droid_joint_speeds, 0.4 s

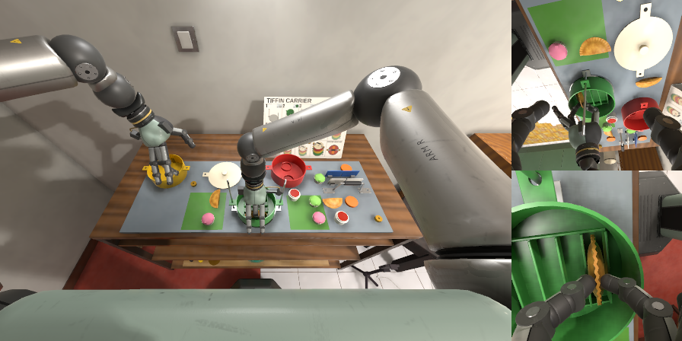R joints 99 3 -123 98 -59 14 4, 422 -1 76, -15 -5 -99, -99 2 15, 4, tips 0 -11 145, 23 89 139, 0 11 146, -23 89 139. L joints 122 55 -120 107 -65 31 -49, 509 236 282, -4 -37 -93, 97 -25 6, 96, tips 0 58 145, 23 -102 129, 0 -56 147, -23 -101 131. Torso joints 799. Base. Head 0 52. Camera 131 2 699, 61 0 -79, 0 -100 0

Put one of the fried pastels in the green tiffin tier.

[-0.02, -0.01, -0.01, -0.02, 0.01, -0.01, -0.01, 1.00, 0.000, 0.000, 0.000, 0.000, 0.000, 0.000, 0.000, 0.000, 0.000, 0.000, 0.000, 0.000, 0.00, 0.00, 0.00, 0.00, 0.00, 0.00, 0.00, 0.23, 0.000, 0.000, 0.000, 0.000, 0.000, 0.000, 0.000, 0.000, 0.000, 0.000, 0.000, 0.000, 0.000, 0.000, 0.000, 0.000, 0.00, 0.00]
